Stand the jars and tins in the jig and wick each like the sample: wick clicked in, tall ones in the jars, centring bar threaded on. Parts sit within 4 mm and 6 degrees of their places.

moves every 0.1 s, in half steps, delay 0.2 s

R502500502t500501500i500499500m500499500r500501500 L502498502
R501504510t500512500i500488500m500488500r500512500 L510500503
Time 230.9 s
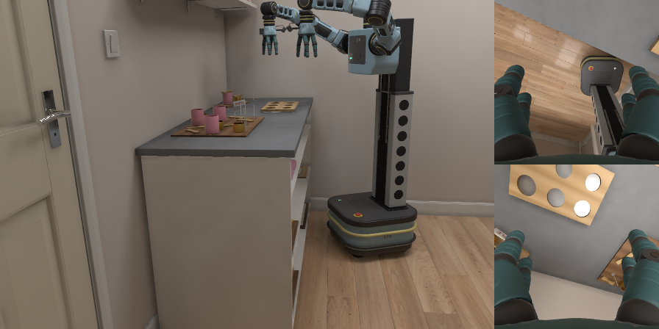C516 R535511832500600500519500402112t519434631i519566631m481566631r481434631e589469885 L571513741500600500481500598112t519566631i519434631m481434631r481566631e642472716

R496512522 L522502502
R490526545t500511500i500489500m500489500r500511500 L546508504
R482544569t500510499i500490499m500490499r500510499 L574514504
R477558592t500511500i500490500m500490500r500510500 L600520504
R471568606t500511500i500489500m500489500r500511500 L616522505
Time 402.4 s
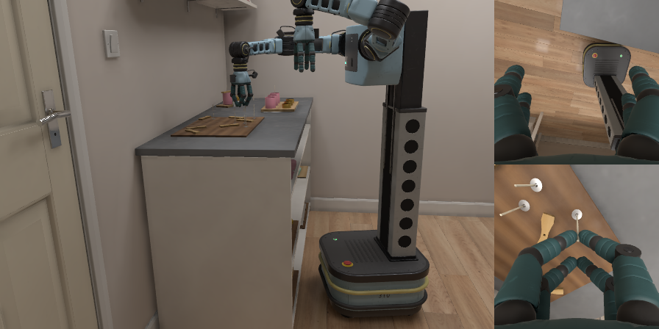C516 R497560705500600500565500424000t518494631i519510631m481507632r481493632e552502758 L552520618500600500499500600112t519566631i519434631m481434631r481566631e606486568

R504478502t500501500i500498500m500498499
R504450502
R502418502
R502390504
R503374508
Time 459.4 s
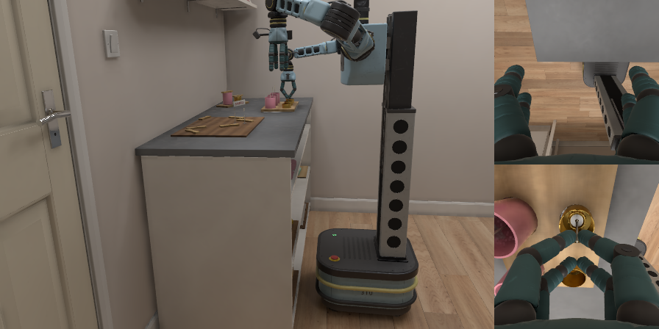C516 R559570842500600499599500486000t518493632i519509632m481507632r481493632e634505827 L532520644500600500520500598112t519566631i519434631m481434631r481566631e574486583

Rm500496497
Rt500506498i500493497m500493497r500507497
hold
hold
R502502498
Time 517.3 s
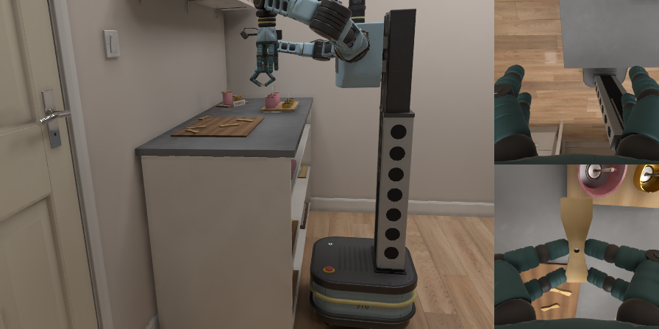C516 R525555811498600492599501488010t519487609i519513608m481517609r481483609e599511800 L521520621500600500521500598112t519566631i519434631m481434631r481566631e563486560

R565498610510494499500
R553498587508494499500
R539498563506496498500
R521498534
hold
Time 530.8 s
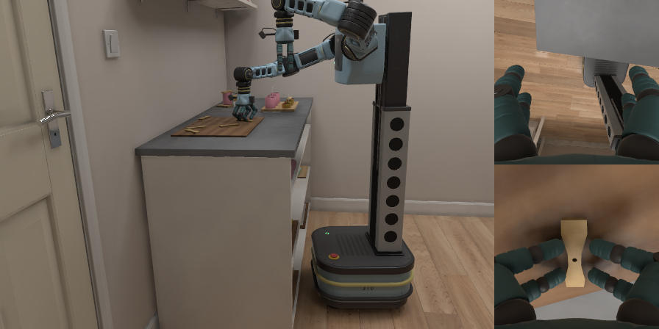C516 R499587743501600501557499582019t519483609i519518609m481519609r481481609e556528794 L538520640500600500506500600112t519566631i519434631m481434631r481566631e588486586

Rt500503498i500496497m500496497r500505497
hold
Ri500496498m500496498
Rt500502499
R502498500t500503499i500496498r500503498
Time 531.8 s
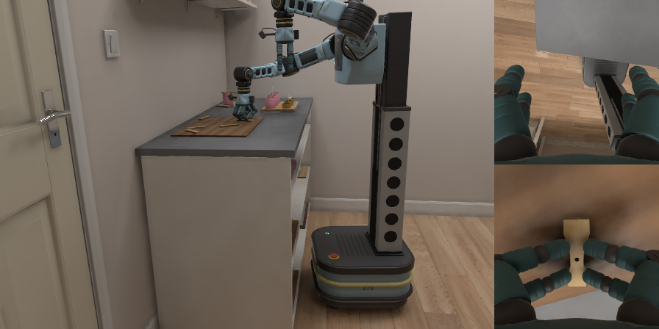C516 R499587743501600501558499582011t519486608i519514608m481514608r481487608e556527794 L537520640500600500506500600112t519566631i519434631m481434631r481566631e588486586

R506490525500526500500m500495497
R507496533500536500500t500503498i500495497r500504497
R509498537500544500500m500496497
R509500541500548500500r500504498
R509500541500550500500i500496497
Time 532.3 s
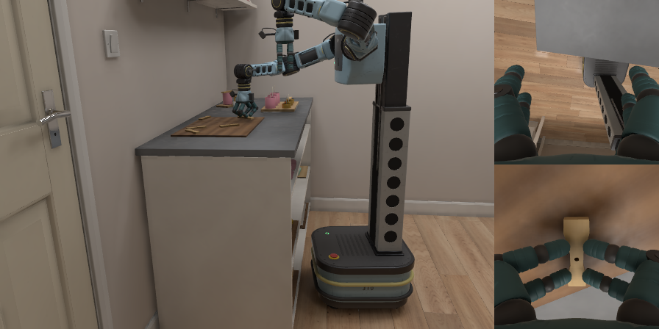C516 R500584747501600501569499572011t519486609i519514608m481514608r481487608e557527796 L538520640500600500506500600112t519566631i519434631m481434631r481566631e588486586

R509500543500550500500m500496498r500503498
R507498543500550502500
R507498543500550502500
R509500543500548500500
R509500543500548500500
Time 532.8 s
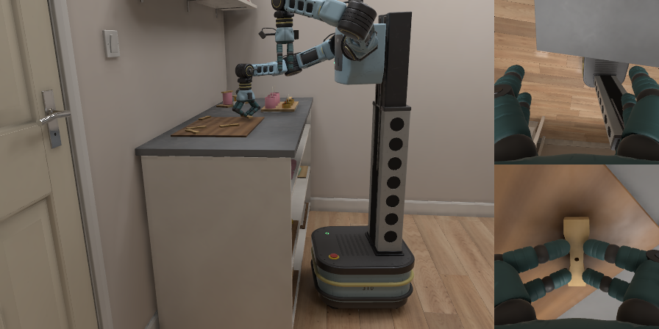C516 R501584755500600500589499546011t519487609i519514608m481514608r481487608e561527802 L538520640500600500506500600112t519566631i519434631m481434631r481566631e588486586

R509500543500548500500
R509498543500550500500
R509500543500550500500
R509498543500550500500
R509500543496546502500
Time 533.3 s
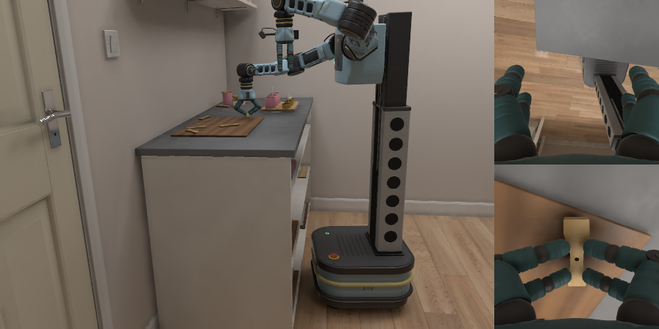C516 R502584764500600500600500509011t519487608i519514608m481514608r481487608e565528807 L538520640500600500506500600112t519566631i519434631m481434631r481566631e588486586

R510502547488538503500
R512504547480528504500
R511506543474516504500
R509508533476506504500
R506516521484502503500
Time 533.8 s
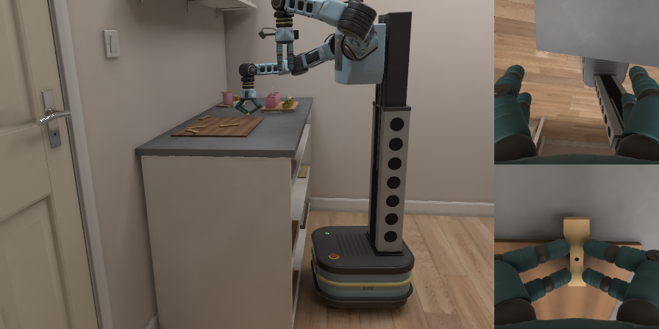C516 R504585773498600493598501481011t519487608i519514608m481514608r481486608e571528814 L538520640500600500506500600112t519566631i519434631m481434631r481566631e588486586

R503516510
R502512504496500502500
R502504500
hold
hold
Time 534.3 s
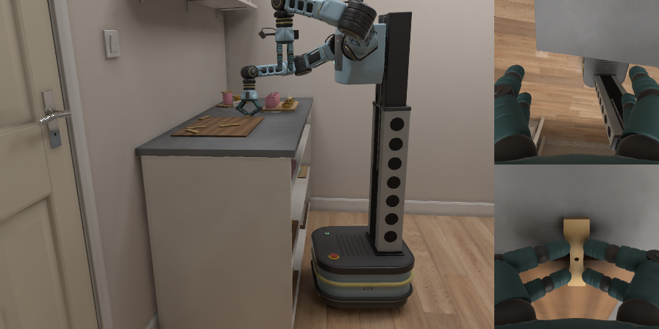C516 R504587776496599484598500479011t519487608i519514608m481513608r481486608e576528817 L537520640500600500506500600112t519566631i519434631m481434631r481566631e588486586

hold
hold
R500498498
hold
R502498498
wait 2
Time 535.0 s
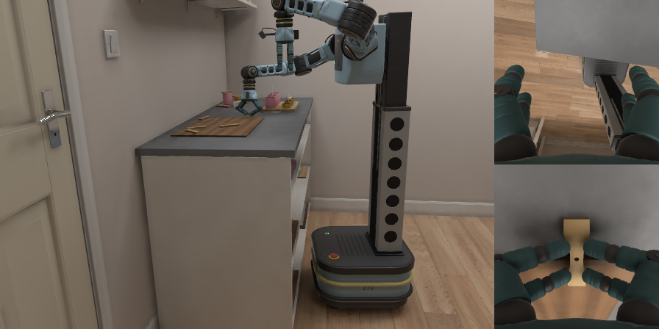C516 R504587776496599483598500480011t519487608i519514608m481513608r481486608e576529818 L538520640500600500506500600112t519566631i519434631m481434631r481566631e588486586

R502500500
hold
Rt500501499i500498499m500498499r500502499
Rt500500501i500499500m500499500r500500501
Rt500498500i500502500m500502500r500498500
Rt500495500i500505500m500505500r500495500
Rt500492500i500508500m500508500r500492500
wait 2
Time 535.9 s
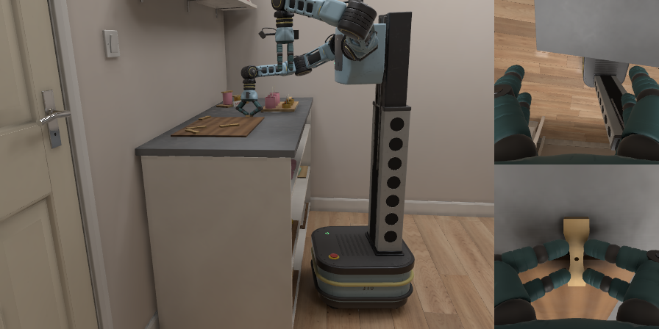C516 R504587776496599483598500480013t519486609i519514608m481514608r481486609e576529818 L538520640500600500506500600112t519566631i519434631m481434631r481566631e588486586

hold
R500500494
R499504486
R498506480i500500501
R496510476
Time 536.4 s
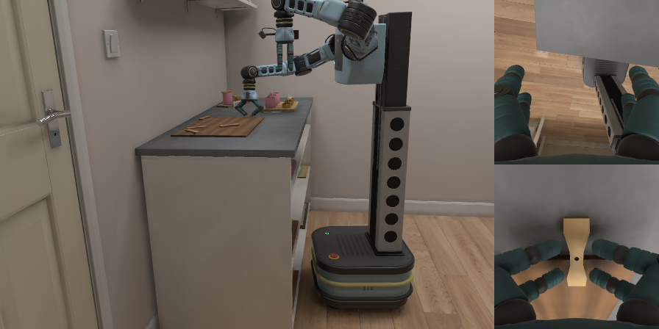C516 R504587776496599483598500480027t519478609i519522608m481521609r481478609e576529817 L538520640500600500506500600112t519566631i519434631m481434631r481566631e588486586

R498508478
hold
Rm500501501
hold
hold
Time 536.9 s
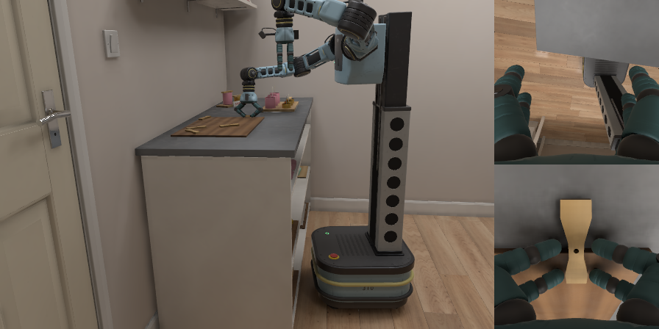C516 R503589772496599483598500480027t519478609i519522609m481521609r481478609e574530815 L538520640500600500506500600112t519566631i519434631m481434631r481566631e588486586

Rt500505501i500495500m500496501r500505501
Rt500505500
R500500500t500505500i500495500m500495500r500505500
Rt500505500i500495500m500495500
Rt500505500i500495500m500501500r500499500
Rt500505500i500495500m500501500r500499500
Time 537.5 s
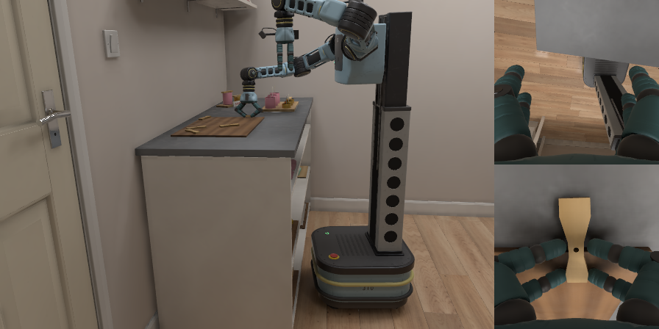C516 R503589771496598483598500480017t519483609i519517609m481518609r481482609e574530815 L538520640500600500506500600112t519566631i519434631m481434631r481566631e588486586

Rt500501500i500495500
Rt500501499i500498499m500497499r500503499
Rt500502497i500496496m500494497r500506497
hold
Rm500495498
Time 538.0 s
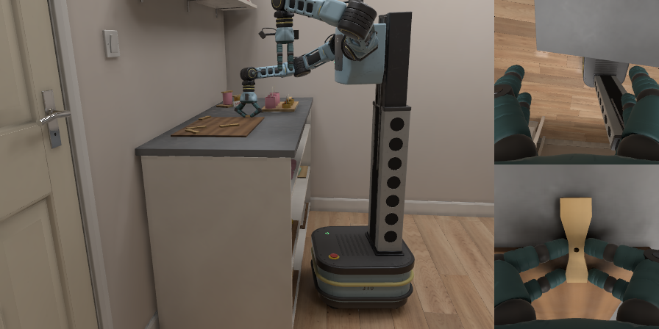C516 R503589771496599483598500480011t519487610i519513610m481519609r481481609e574530815 L538520640500600500506500600112t519566631i519434631m481434631r481566631e588486586

Rt500502499i500497498r500504498
R502494500
R502486500
R502468500
R502446500
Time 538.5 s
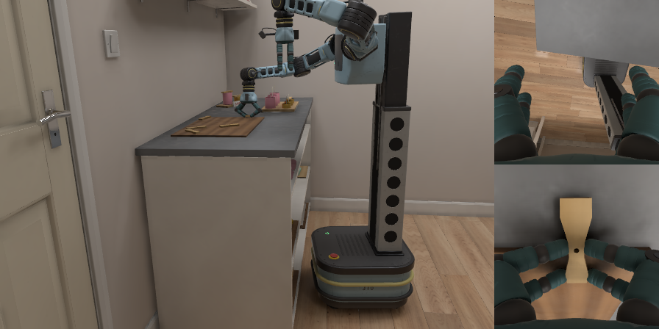C516 R503589771496599483598500480010t519487608i519513608m481518609r481483609e574530815 L538520640500600500506500600112t519566631i519434631m481434631r481566631e588486586

R502420500
R502394500
R506378506
R511374517
R519388538502500498500
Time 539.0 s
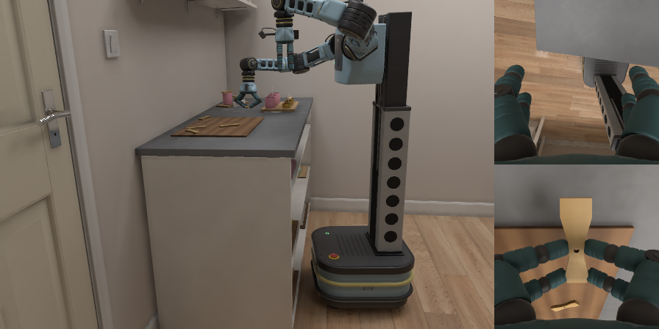C516 R503575771496598483598501479010t519487608i519513608m481518609r481483609e573526817 L538520640500600500506500600112t519566631i519434631m481434631r481566631e588486586

R529412563
R537440587504500496500
R546466608506500496500
R552484623
R556494627506498498500
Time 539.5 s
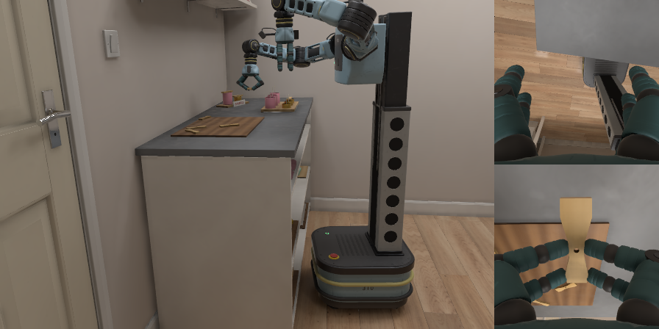C516 R508556782496599485598501479010t519487608i519513608m481518609r481483609e576518822 L538520640500600500506500600112t519566631i519434631m481434631r481566631e588486586

R556498629506500498500
R556498627508500499500
R556500629508500497500
R556498627508500497500
R556498627508500497500
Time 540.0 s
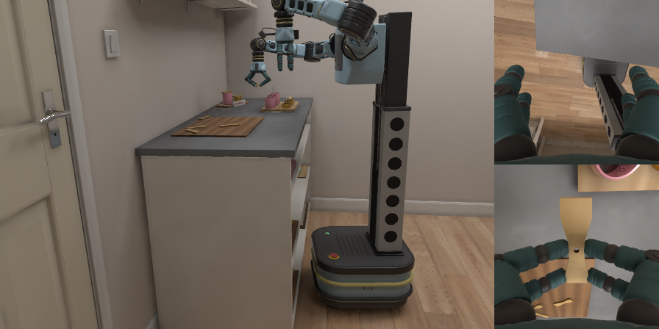C516 R518555808497599489598501479010t519487608i519513608m481518609r481483609e592513831 L538520640500600500506500600112t519566631i519434631m481434631r481566631e588486586

R556498627508500499500
R556498627508498499500
R556500627
R554498627508500499500
R554500627508500499500
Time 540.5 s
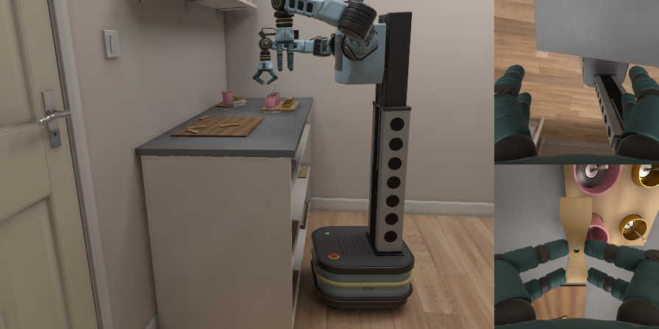C516 R529555835498600494598500480010t519487608i519513608m481518609r481483609e605507835 L538520640500600500506500600112t519566631i519434631m481434631r481566631e588486586

R554498625508500499500
R553498621508500499500
R546498602
R536498577506500498500
R524498548
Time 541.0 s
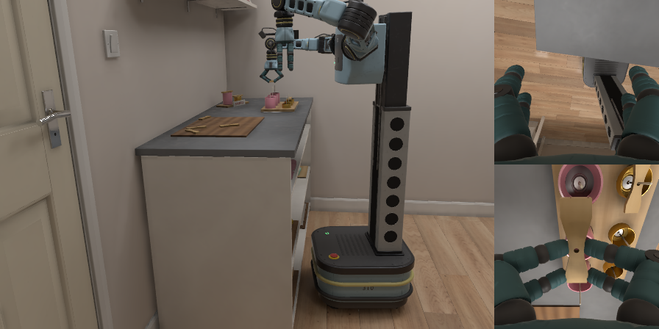C516 R539555861499600498598501480010t519487608i519513608m481518609r481483609e611504836 L538520640500600500506500600112t519566631i519434631m481434631r481566631e588486586

R512498523
R505498508
hold
hold
Rt500502500m500495497
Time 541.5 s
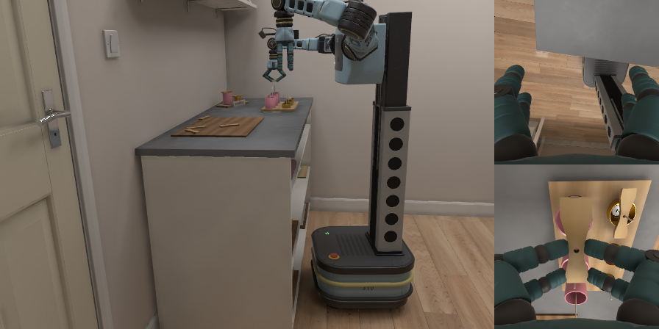C516 R543555870500600500598500480010t519487608i519513608m481518609r481483609e611504836 L538520640500600500506500600112t519566631i519434631m481434631r481566631e588486586

R502500498
R500510500
R496522504
R496532504
R498538502
R500538498
